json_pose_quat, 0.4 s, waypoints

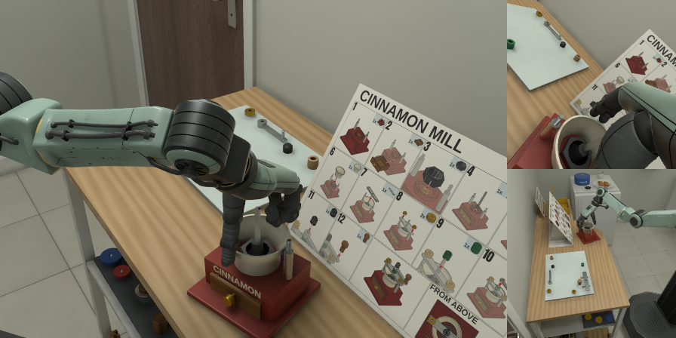R 479 -604 123, 1 -1 -100, 99 16 0, 115, tips 20 -11 148, 31 123 150, 8 124 150, -14 49 79. Base. Camera 47 -1087 668, 55 63 -55, 75 -66 0
{"arm": {"position": [0.479, -0.604, 0.123], "rotation": [0.007, 0.650, 0.760, -0.003], "gripper": 0.115, "thumb": [0.020, -0.011, 0.148], "index": [0.031, 0.123, 0.150], "middle": [0.008, 0.124, 0.150], "ring": [-0.014, 0.049, 0.079]}, "base": [0.000, 0.000, 0.000]}

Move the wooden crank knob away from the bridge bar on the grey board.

{"arm": {"position": [0.479, -0.604, 0.205], "index": [0.030, 0.124, 0.150], "middle": [0.008, 0.123, 0.150]}}
